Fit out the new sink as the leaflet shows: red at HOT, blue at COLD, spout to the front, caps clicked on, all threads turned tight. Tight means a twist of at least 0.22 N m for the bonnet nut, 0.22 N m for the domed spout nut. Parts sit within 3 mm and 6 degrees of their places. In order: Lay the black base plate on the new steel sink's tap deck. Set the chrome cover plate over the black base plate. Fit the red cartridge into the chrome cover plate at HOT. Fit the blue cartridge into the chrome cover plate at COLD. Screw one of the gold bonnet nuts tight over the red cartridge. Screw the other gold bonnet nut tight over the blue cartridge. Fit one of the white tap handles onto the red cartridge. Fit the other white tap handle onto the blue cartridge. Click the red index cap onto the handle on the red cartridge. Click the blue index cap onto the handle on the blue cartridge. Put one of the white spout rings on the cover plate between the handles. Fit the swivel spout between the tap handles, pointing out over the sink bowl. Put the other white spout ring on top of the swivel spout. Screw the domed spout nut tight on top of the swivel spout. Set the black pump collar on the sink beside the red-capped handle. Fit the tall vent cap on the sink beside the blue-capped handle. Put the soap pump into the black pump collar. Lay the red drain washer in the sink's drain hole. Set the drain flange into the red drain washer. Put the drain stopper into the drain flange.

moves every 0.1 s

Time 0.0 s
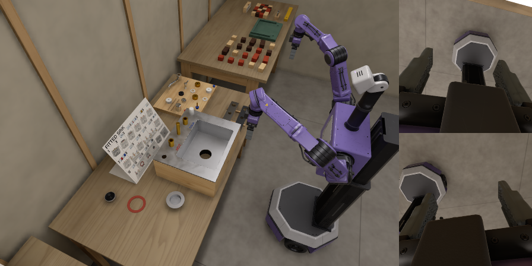C549 R654744632500600500537500593094e679695552 L564745464500600500537500593094e615702398

hold
R500498500 L500498500
R500492500e500493500 L500493500e500493500
R500485500e500484500 L500485500e500485500
R500476500e500476500 L500476500e500476500
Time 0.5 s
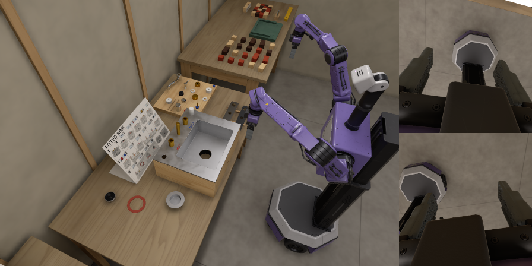C549 R653742632500600500537500593094e679693552 L564744464500600500537500593094e615700399

R501469500e501472501 L500468500e501471501
R501465500e501471501 L500465499e502470502
R500467500e501471501 L500467500e501470501
R500469500e501471500 L501469500e501471500
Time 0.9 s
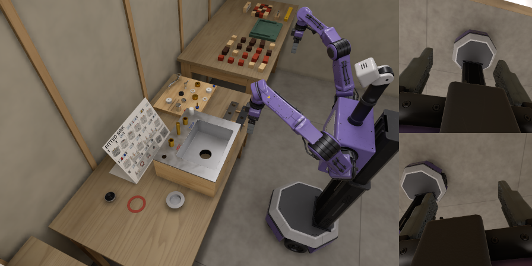C549 R654731632500600500537500593094e680684553 L564733464500600500537500593094e615691399

R500471500e500471500 L500471500e500471500
R500472500e500471499 L500472500e500471500
R500472500e500471500 L500472500e500471500
R500471499e500471500 L500472500e500471500
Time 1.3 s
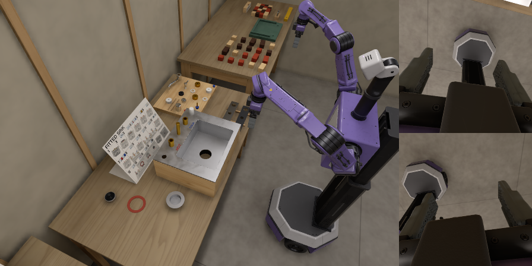C549 R654722632500600500537500593094e680675553 L564724464500600500537500593094e615681399

R500471500e500471500 L500472500e500472500
R500472500e500472499 L500473500e500472499
R500477500e498472499 L500477499e499474498
R500485500e498479499 L500485499e498480497
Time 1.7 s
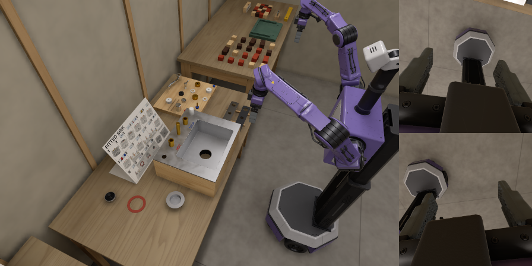C549 R654713632500600500537500593094e679666553 L564715464500600500537500593094e615672399

hold
hold
hold
hold
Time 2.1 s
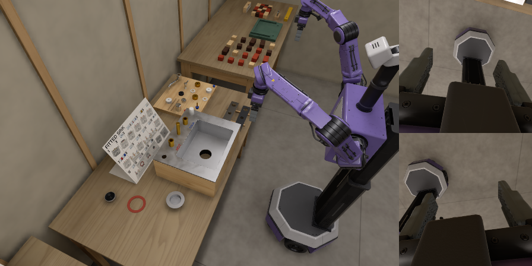C549 R653712632500600500537500593094e679663552 L564714464500600500537500593094e615669398

hold
L501499500
hold
R497500500500502502500
R491501501501505504500
R484502502502509508500
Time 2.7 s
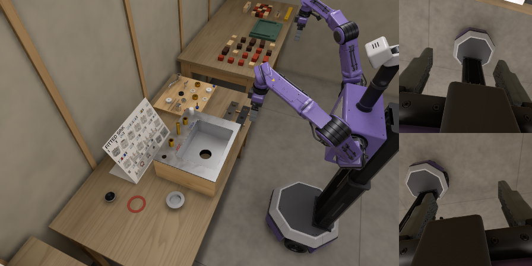C549 R653712632498600500538500592094e679663552 L564713464500600500537500593094e615669398

R477503504503512511500
R471502505503517515500
R464501507503521519500
R458498509502526523500
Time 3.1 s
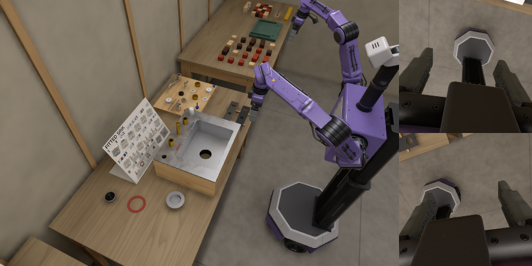C549 R644713634484599504553504585094e679663552 L564713464500600500537500593094e615669398

R453495511501530526500
R450492514499535530500
R448487516497539533500e504497495
R449482520494543537500
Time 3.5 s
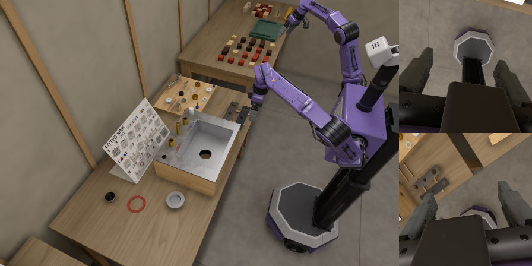C549 R629711638459590514575525561094e679662550 L564713464500600500537500593094e615669398

R452477523492546540500
R457473526488549544500
R465470530485552546500e504496492
R474468533481554549500e505495492
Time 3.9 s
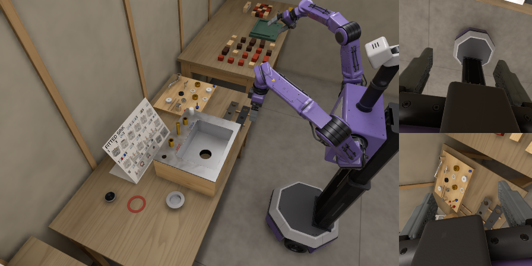C549 R614703645435568533575565514094e679661548 L564713464500600500537500593094e615670398

R486468535478556552500e505495492
R499471536476558555500e504495491
R513477536474559557500e503496490
R527485533472560558500e503496490
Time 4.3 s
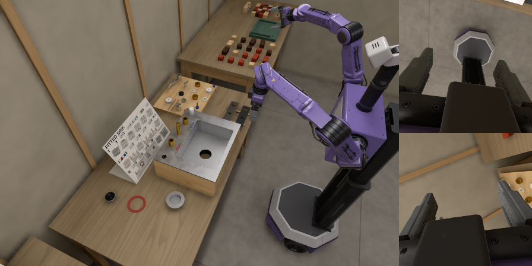C549 R611694656433541562519590460094e681660546 L564713464500600500537500593094e615669398

R539495529472560560500e503496491
R547506523472560560500e504497494
R549520518473559558500e506499502
R543532513473556555500e508502513
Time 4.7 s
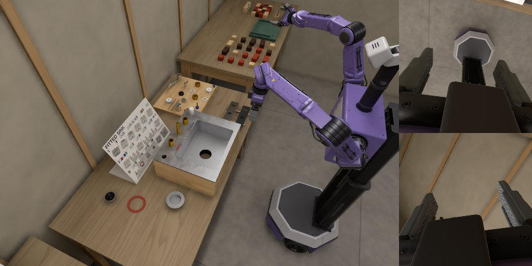C549 R624694665461530587435558451094e682659544 L564713464500600500537500593094e615669398

R530542510474552552500e511506527
R517549506473548550500e515511540
R509553501473546547500e518516549
R506552495471545545500e521520551
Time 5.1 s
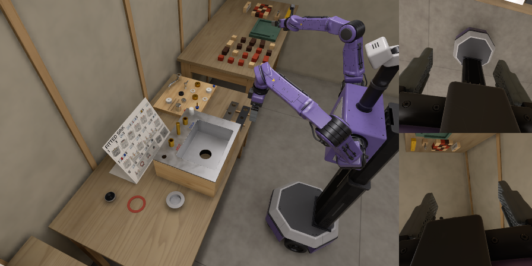C549 R631708668490544589401499490094e686662555 L564713464500600500537500593094e615670398

R507550488470545542500e522524550
R508546482469545540500e523526547
R510543477468545537500e523529544
R512539475468546533500e523531542
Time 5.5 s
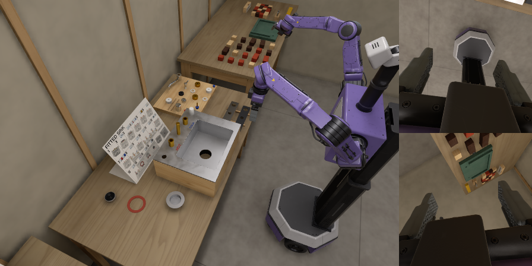C549 R633723663505571570419462544094e693669570 L564713464500600500537500593094e615670398

R516536477469546530500e523534540
R520532482471547527500e522536537
R525529488474546523500e522537533
R527527492476544519500e520537529
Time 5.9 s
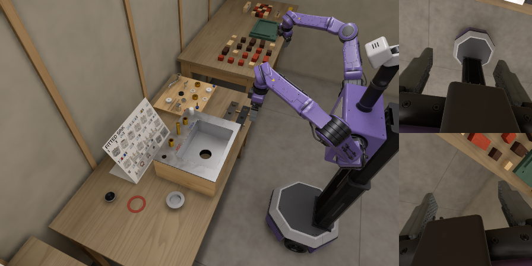C549 R638733657507590543460463584094e700680582 L564713464500600500537500593094e615670398

R528524495478541515500e519535524
R526522495480537512500e516532520
R524519495483533509500e514528516
R521517495485528507500e513524512
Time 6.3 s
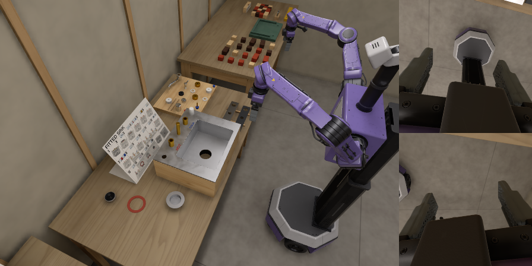C549 R648742656504599514512485598094e706691589 L564713464500600500537500593094e615669398

R517513496488523505500e510520509
R513510497490518504500
R509506497493512503500
hold
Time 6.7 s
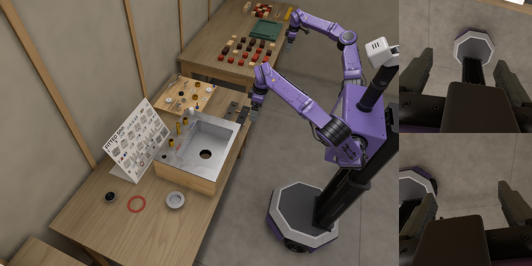C549 R652745655500600502534498594094e709696592 L564713464500600500537500593094e615670398

R502501499498503500500
hold
R500500500
R500500500500500500500
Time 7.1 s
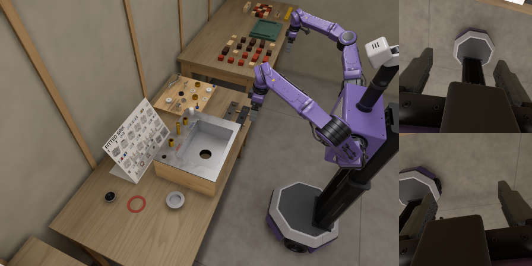C549 R653746654500600500537500593094e709696592 L564713464500600500537500593094e615670398

hold
B500500501
B500500509
B501500523
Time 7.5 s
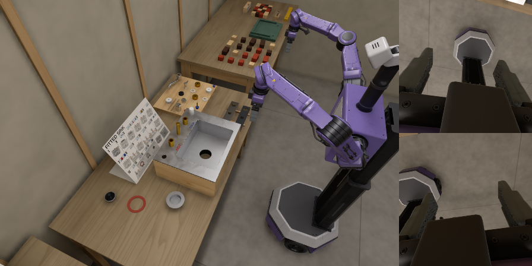C549 R650746654500600500535500594094e708697592 L564713463500600500535500594094e615670398

R498500499 B501500540
L498501497 B502500553
R497499497 B502500564
R498499498 L499500497 B503500571
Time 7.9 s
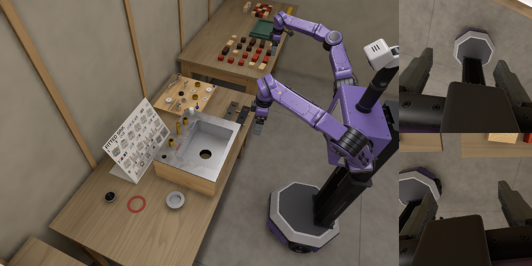C549 R619746644500600500520500598094e689697592 L564714441500600500520500598094e624670387

B503500576
L501499499 B503500576
B502500572
B502500564
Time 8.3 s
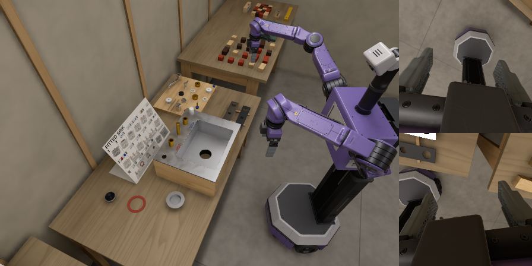C549 R582746623500600500499500600094e660697588 L571713414500600500499500600094e641670373

B502500554
B502500542
R501500501 L500500502 B501500527
R502500502 B501500512
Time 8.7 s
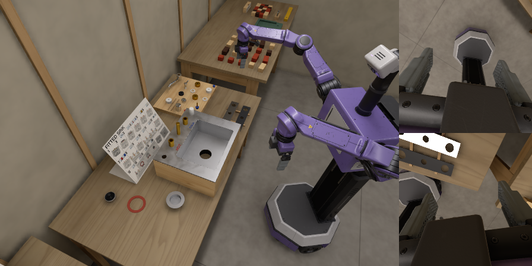C549 R564746610500600500488500599094e644696582 L576713400500600500488500599094e652670367

R503500503 L500500503 B508500509
B522500520
R498501500 B537501536
R492502496 L492504496 B549502550
